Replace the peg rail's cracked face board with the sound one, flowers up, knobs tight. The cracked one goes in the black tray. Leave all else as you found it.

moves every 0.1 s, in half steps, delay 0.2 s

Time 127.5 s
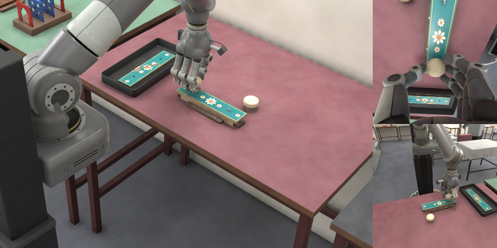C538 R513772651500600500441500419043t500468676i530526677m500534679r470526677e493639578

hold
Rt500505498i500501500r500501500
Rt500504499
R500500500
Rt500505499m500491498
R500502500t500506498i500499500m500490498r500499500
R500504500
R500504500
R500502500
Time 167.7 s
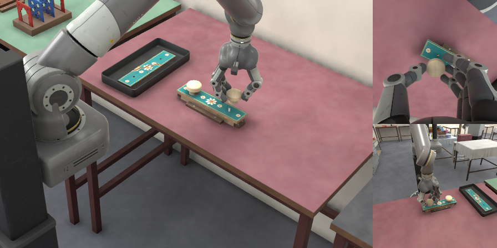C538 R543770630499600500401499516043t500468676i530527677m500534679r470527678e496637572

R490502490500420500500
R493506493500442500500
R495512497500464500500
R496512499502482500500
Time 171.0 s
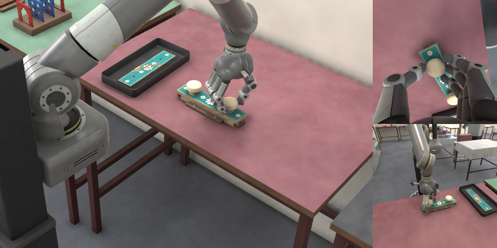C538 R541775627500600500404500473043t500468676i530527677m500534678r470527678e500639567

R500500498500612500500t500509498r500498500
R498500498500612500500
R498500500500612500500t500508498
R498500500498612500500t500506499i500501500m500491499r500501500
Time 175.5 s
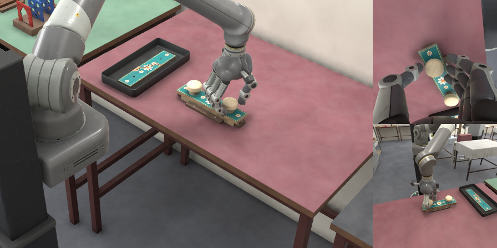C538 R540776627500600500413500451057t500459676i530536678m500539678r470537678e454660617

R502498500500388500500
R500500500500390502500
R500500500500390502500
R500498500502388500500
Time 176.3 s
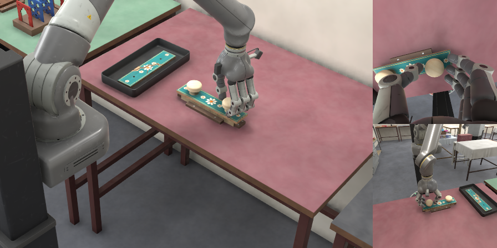C538 R540776627500600500562500422056t500459676i530538678m500538678r470538678e468643603

R500498500500390502500
R500500500502390500500
R500500500502390500500e527488469
R500500500500390500500
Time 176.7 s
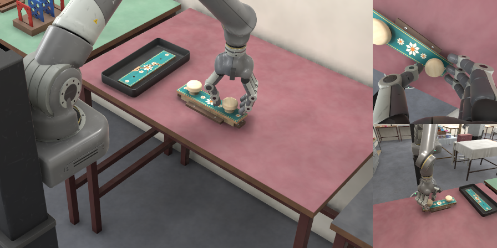C538 R540776627500600500600500497056t500459676i530538678m500538678r470538678e476639595

R500500502500388500500
R500498500500388500500
R500498500500390500500
R498500500500390502500
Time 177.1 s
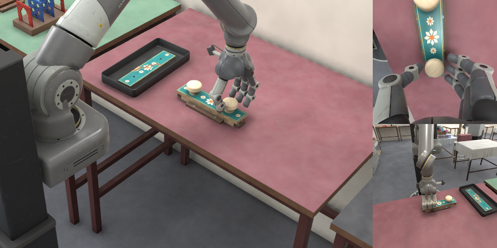C538 R540776627500600500567500574056t500459676i530538678m500538678r470538678e482637588

R498502500500390502500
R500500500500390500500
R500500500500390500500
R498500500500388500500
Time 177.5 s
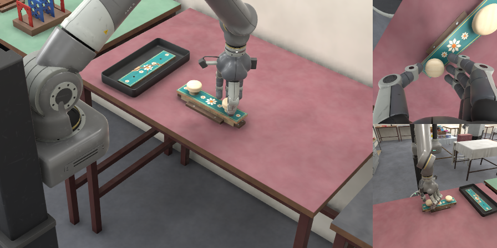C538 R540776627500600500477500597056t500459676i530538678m500538678r470538678e490636579

R500500500500388500500
R500500500502390500500
R498500500502390502500
R498500498500388500500
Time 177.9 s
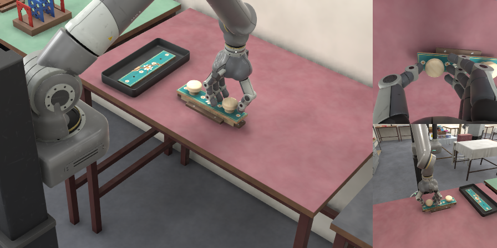C538 R540775627500600500416500554056t500459676i530538678m500538678r470538678e495637573

R500500498500390500500e519508477
R500500500500406500500
R500500500500428500500
R500500500500458500500
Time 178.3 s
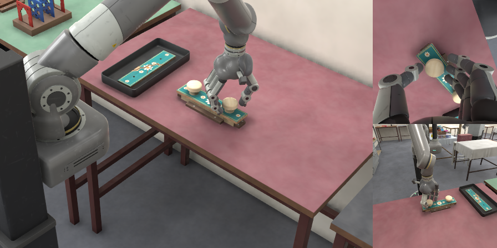C538 R540775627500600500404500472056t500459676i530538678m500538678r470538678e500639567

R500500500500484500500
hold
hold
hold
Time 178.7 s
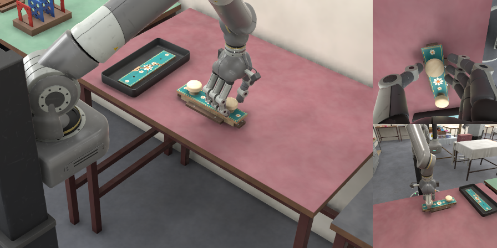C538 R540775627500600500420500440056t500459676i530538678m500538678r470538678e502640565

Rt500507500i500494500m500495500r500496500
R500500500500502500500t500510500i500491500
Rt500505500i500496500m500495500r500496500
R500498502500502500500t500501500i500496500m500495500r500496500
R500498502500504500500t500498500i500497501m500499500r500496501
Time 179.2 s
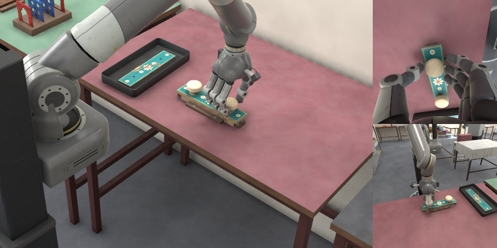C538 R540775627500600500420500440048t500464676i530534678m500535678r470535678e502640565

R502500502500508500500r500496501
R502500502500516500500t500505499i500499500m500497499r500499500
R502500500500528500500t500514496i500496498m500492498r500495498
R502500500500548500500t500523493i500492497m500488497r500491497
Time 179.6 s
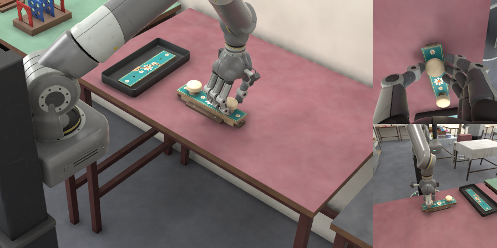C538 R540775627500600500418500443046t500464676i530529678m500534678r470531678e502640565

R502500498500570500500t500521493i500492497m500486496
R500498498500590500500t500518494i500493498m500483496r500493498
R498500500500604500500t500513497i500497500m500483497r500497500
R498500500500610500500t500510498i500499501m500484498r500500501
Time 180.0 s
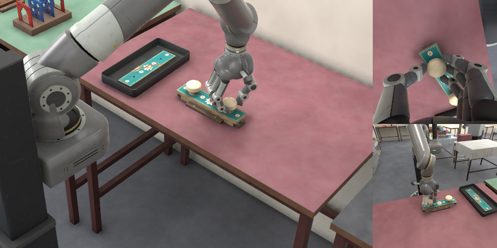C538 R541776627500600500403500477041t500472674i530523676m500537678r470524676e500639567

R498500502498610500500t500509498i500501501m500486498r500502501
R498500502498610500500t500507498i500503501m500488498r500504501
R498500500498610498500t500505499i500504501m500490498r500504501
R496500499498610498500t500503499i500504501m500491498r500505501
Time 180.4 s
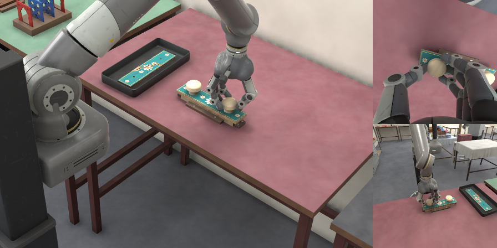C538 R541775627499600500417499556042t500470675i530521676m500536679r470522676e495637573

R498500500500612500500t500502500i500504501m500492499
R498500500500612500500
R498500500498610500500t500505499i500501500m500491498e465500540
R498500500498610500500t500506498m500490498
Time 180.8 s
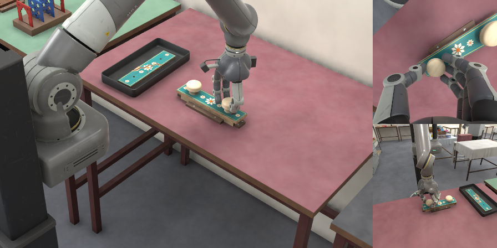C538 R540775627499600500488500599043t500468676i530525677m500534678r470527677e489636580

R500500502500610500500t500507498i500499500r500499500
R500500500500610500500
R500500500498610500500t500508498i500499500
R500500502498612500500m500490498
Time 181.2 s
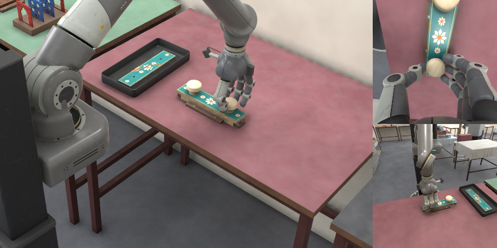C538 R540775627500600500567500574043t500468676i530526677m500534678r470527677e482637587

R500500502500610500500t500507498
R500500500500610500500
R500500500498610500500
R500500502498610500500
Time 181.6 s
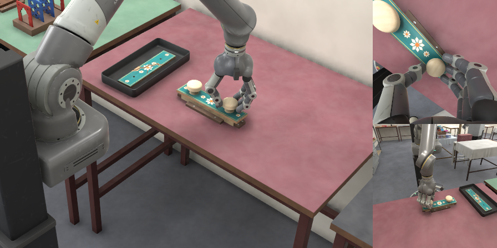C538 R540775627499600500600501498043t500468676i530526677m500534678r470526677e476639595

R502500502500610498500e461526539
R502500500500612498500
R502500500500610500500
R502500500500610500500
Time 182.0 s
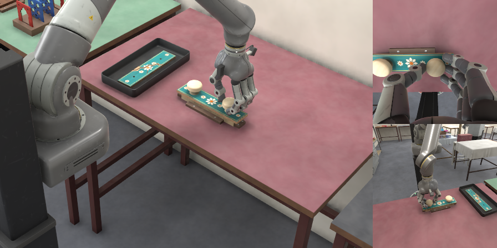C538 R540776628500600500555500416043t500468676i530525677m500534678r470526677e466645605

R502500498500610500500
R502500498498610500500
R502500498498610500500
R502500498500610500500
